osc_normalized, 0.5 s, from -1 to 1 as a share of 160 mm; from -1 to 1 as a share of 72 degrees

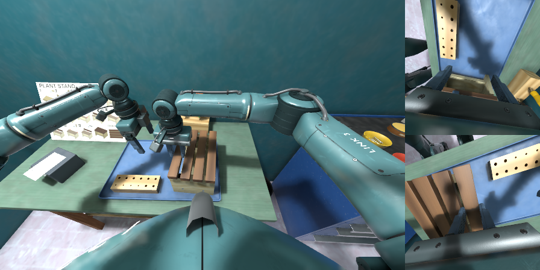R 413 92 157, 0 0 -100, 10 100 0, 31. L 457 211 182, -1 -13 -99, 100 -9 0, 90. Base. Head 0 45. Camera 110 0 557, 71 0 -71, 0 -100 0

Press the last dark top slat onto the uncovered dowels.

[0.000, 0.000, 0.006, -0.002, -0.005, 0.000, 0.16, 0.000, 0.000, 0.000, 0.000, 0.000, 0.000, -0.64, 0.000, 0.000, 0.000, 0.000, 0.000]
